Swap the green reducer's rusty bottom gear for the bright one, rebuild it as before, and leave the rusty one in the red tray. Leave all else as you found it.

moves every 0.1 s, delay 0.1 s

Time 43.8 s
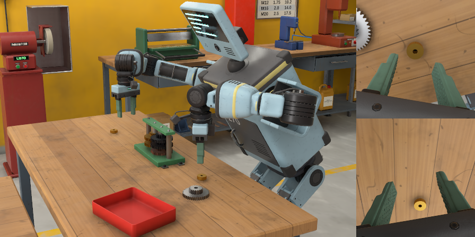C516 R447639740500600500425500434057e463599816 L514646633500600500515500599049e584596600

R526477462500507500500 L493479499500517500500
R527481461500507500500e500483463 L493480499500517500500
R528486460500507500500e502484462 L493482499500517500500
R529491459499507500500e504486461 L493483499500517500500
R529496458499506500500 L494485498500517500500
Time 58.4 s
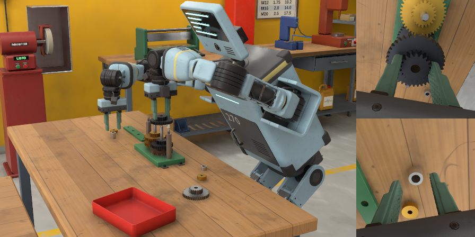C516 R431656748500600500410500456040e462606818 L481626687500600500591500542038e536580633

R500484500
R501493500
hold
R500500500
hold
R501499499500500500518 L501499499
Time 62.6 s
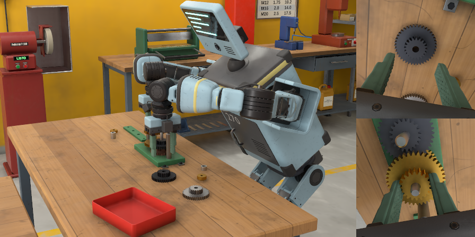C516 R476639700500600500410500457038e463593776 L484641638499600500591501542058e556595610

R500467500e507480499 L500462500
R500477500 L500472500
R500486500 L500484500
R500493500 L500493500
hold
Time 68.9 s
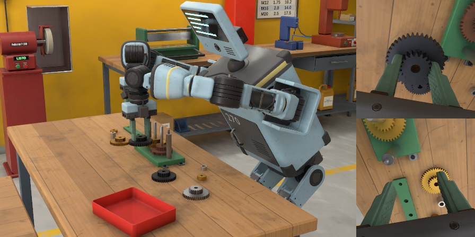C516 R459628715500600500410500457058e462590792 L463639657500600500591500542038e535590629

R536505469 L487535478
R533513472 L490533485
R523526480e501508481 L494528493
R513537489e498513490 L498523497
R505539496 L499515500
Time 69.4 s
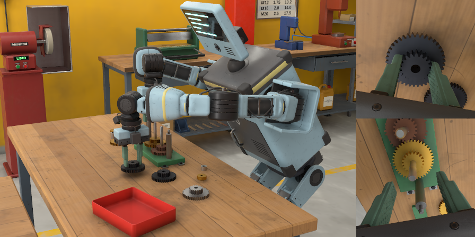C516 R475636701500600500410500457058e464590777 L457658648500600500591500542038e532601629

R501534499 L500508501
R500527501 L500502501
R500522501 L501501500500500500520
R500515500
R500509500
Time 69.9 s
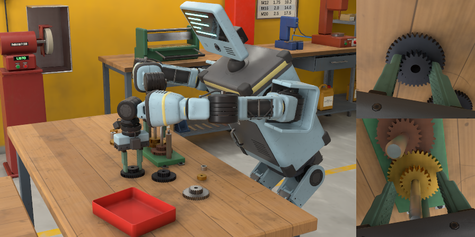C516 R476652700500600500410500456058e462598776 L457661648500600500591500542047e532603628

R500504500
hold
hold
R500500500500500500460
R500500500500500500460
R500500500500500500460
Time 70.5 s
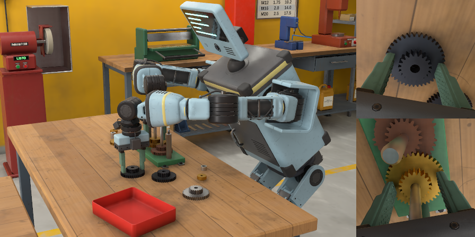C516 R476654700500600500410500456054e462599776 L457662648500600500591500542058e532603628

R500500500500500500461
hold
hold
L500496500
L500487500
L499475500
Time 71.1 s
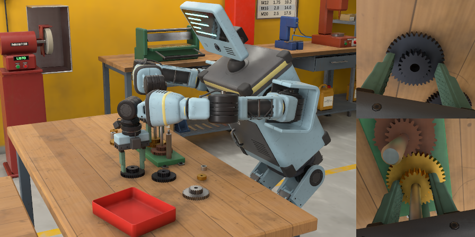C516 R476654700500600500410500456038e462599776 L457660648500600500591500542058e532603628

L499465500
R500495500 L500457500
R500485500 L500453500
R500470500 L500454500
R500457500 L500459501
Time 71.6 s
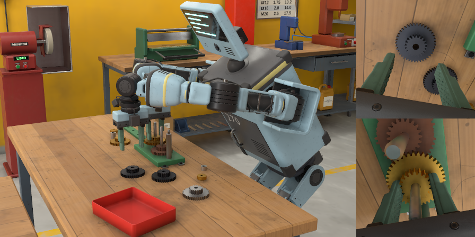C516 R476650700500600500410500457038e462598776 L457639648500600500591500542058e532594631

R500453500e507475499 L500467500
R500454500e508475498 L500478500
R501463500e507481498 L500489500
R501475500e505488498 L500496500
R500487500e502495499
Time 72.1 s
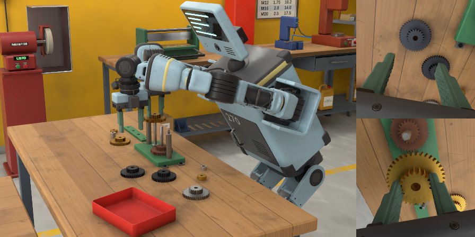C516 R476628700500600500410500457038e465587776 L457626648500600500591500542058e531587635

R500495500e501498499
Re501497501
hold
hold
R490498501 L501500500
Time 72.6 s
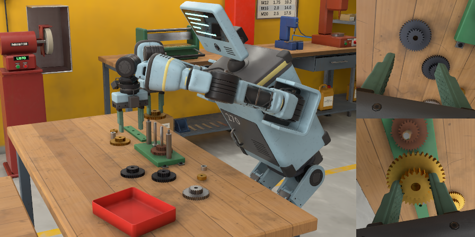C516 R476626700500600500410500457038e466585775 L457626648500600500591500542058e531587635

R478498503
R465499504
R455501505
R452508506
R453516506
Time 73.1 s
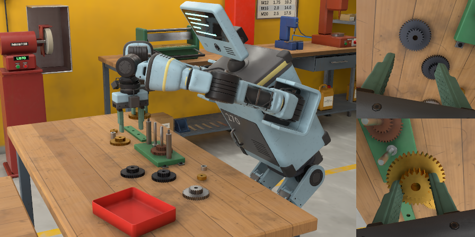C516 R459627702500600500410500457038e465588777 L457626648500600500591500542058e532587635

R458526505
R462534504 L501500501
R465538503 L505500508
R468537503 L510500516
R475535503 L516500526e508493493
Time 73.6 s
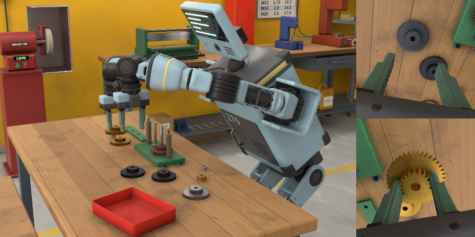C516 R437645705500600500410500457038e462598778 L459626650500600500591500542058e532587635

R482533502 L521500535e510491493
R490528501 L525499540
R496522500 L526499541
R499514500 L526500541
R501508500 L525502541
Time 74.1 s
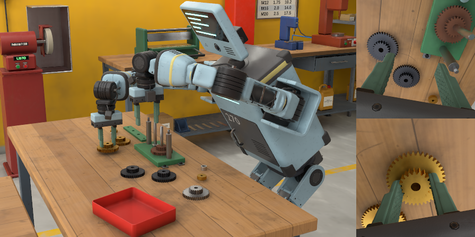C516 R430661706500600500410500456038e460607777 L471626670500600499591501542058e536583631

R501503500 L523510539
R500501500500500500520 L521521534
L513533521e496509499
L506540509e496513497
L502539503
